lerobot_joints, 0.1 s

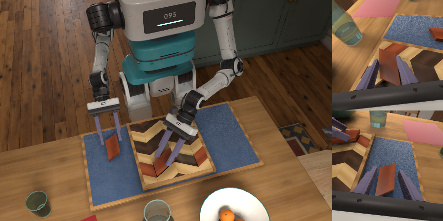R joints -50 -6 19 138 -152 37 -23, 320 -322 63, 81 -6 -59, -7 -100 1, 61. L joints 31 7 -57 91 -150 54 -7, 482 -151 70, 39 -63 -67, -89 -44 -10, 50. Torso joints 380. Base. Camera 1094 -352 1105, -62 22 -76, 34 94 -1
{"right_j1.pos": -49.7, "right_j2.pos": -6.5, "right_j3.pos": 19.0, "right_j4.pos": 138.1, "right_j5.pos": -151.7, "right_j6.pos": 37.0, "right_j7.pos": -22.7, "right_grip.pos": 47, "left_j1.pos": 31.3, "left_j2.pos": 6.8, "left_j3.pos": -57.2, "left_j4.pos": 91.4, "left_j5.pos": -150.2, "left_j6.pos": 54.5, "left_j7.pos": -7.1, "left_grip.pos": 39, "t1.pos": 379.5, "forward.pos": 0.0, "left.pos": 0.0, "turn_left.pos": 0.0}

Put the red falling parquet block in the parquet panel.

{"right_j1.pos": -48.7, "right_j2.pos": -5.9, "right_j3.pos": 18.6, "right_j4.pos": 135.2, "right_j5.pos": -151.1, "right_j6.pos": 35.0, "right_j7.pos": -23.5, "right_grip.pos": 47, "left_j1.pos": 31.1, "left_j2.pos": 6.6, "left_j3.pos": -57.2, "left_j4.pos": 90.8, "left_j5.pos": -150.6, "left_j6.pos": 54.3, "left_j7.pos": -6.8, "left_grip.pos": 31, "t1.pos": 379.5, "forward.pos": 0.0, "left.pos": 0.0, "turn_left.pos": 0.0}
